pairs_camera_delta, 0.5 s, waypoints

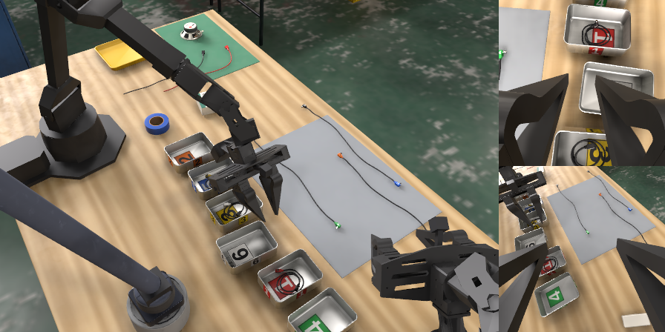R 204 102 618, -18 -19 97, 98 -8 16, 66. L 33 84 822, 34 91 24, -83 41 -38, 26. Camera 1594, 0 -67 -74

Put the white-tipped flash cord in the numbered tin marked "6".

R: position x=+0 y=+0 z=+0 rotation rx=-0.2 ry=+0.2 rz=+0.0 | L: position x=-49 y=-48 z=+60 rotation rx=+3.7 ry=-2.7 rz=+1.9
